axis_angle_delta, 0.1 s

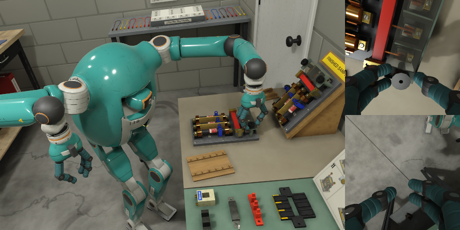R 330 -405 173, 0 0 -100, -5 100 0, 17, tips 0 -17 145, 12 16 146, -12 16 147. L 565 196 75, 0 0 -100, 55 84 0, 31, tips 0 25 145, 12 -23 147, -12 -24 147. Base. Camera 964 -596 772, -59 56 -59, 74 66 -11

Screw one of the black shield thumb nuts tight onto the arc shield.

right position: 0.0 0.0 0.0; gripper: 1.6; thumb: 0.0 0.1 0.0; index: 0.0 -0.1 0.0; middle: 0.0 -0.1 0.0
left position: -0.2 -0.1 0.0; rotation: -0.01 0.02 1.00 30.3; gripper: 3.2; thumb: 0.0 0.1 0.0; index: 0.0 0.0 0.0; middle: 0.0 -0.1 0.0
base: 0.0 0.0 0.0
